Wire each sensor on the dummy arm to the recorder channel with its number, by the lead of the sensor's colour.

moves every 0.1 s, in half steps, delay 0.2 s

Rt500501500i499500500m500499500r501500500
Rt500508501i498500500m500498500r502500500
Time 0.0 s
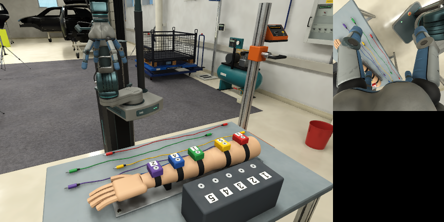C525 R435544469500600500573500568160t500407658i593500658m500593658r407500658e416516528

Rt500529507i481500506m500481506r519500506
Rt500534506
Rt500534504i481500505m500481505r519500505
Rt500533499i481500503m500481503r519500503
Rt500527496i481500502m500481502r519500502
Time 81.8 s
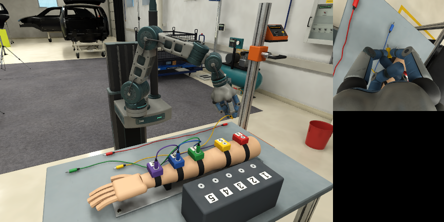C525 R570598455534593490522481404000t500484658i519500659m500485629r524500598e481518485

R448470419447470522500
R456478419447472522500
R462486418447472522500
R473494420449472521500
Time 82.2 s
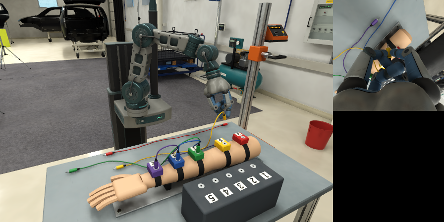C525 R558591438527589463545455423000t500484658i519500659m500485629r524500598e476517487

R484502426455476520500
R494508432461480517500
R504514440472484510500
R507514447481490506500
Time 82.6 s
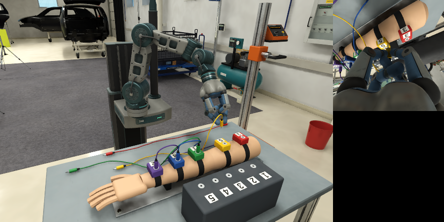C525 R553589422524577440565442451000t500484658i519500659m500485629r524500598e478518487

R508514459
R509510476
R505506487
R505502493
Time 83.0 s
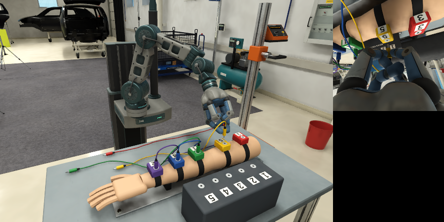C525 R554592412525571434570439462000t500484658i519500659m500485629r524500598e482519484

hold
hold
hold
hold
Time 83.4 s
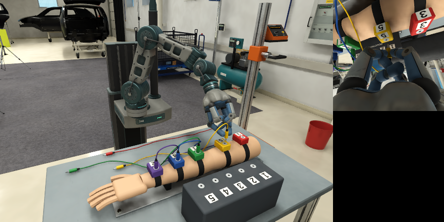C525 R555592411525570433570439462000t500484658i519500659m500485629r524500598e483519484

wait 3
R500504500499500504500
R500508500498500509500
R502512502498500509500
R500512500497500507500
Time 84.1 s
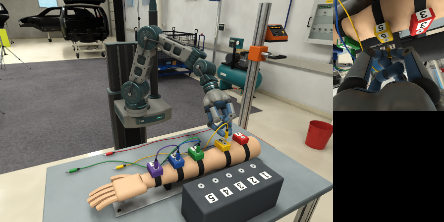C525 R555593411524571433571440462000t500484658i519500659m500485629r524500598e484520484

R500508500499500504500
R500508500
R500508500e499508494
R500508500
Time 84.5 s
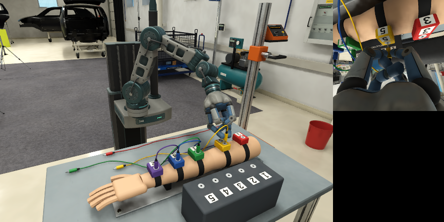C525 R555595411521571432573443463000t500484658i519500659m500485629r524500598e486520484

R498506498
R502506500
hold
hold
